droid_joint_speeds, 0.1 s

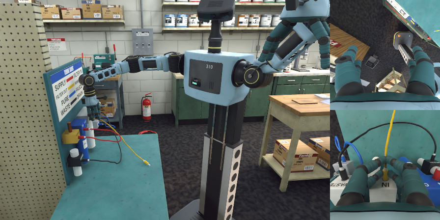R joints 80 68 -91 71 94 -84 -53, 476 -475 249, -8 6 -99, 57 82 0, 0, tips 19 -2 129, 19 7 132, -19 12 131, -19 -11 130. L joints 8 140 5 78 -41 109 -94, 344 453 659, 0 0 -100, 0 -100 0, 112, tips 19 66 131, 19 -66 131, -19 -66 131, -19 66 131. Torso joints 858. Base. Camera 896 636 724, -61 -71 -36, -76 65 0

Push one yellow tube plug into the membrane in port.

[0.00, 0.16, 0.01, 0.32, -0.03, 0.01, 0.17, 1.00, 0.000, 0.000, 0.000, 0.000, 0.000, 0.000, 0.000, 0.000, 0.000, 0.000, 0.000, 0.000, 0.05, -0.03, -0.03, 0.01, -0.02, 0.01, -0.02, 0.00, 0.000, 0.000, 0.000, 0.000, 0.000, 0.000, 0.000, 0.000, 0.000, 0.000, 0.000, 0.000, 0.000, 0.003, -0.002, 0.00]
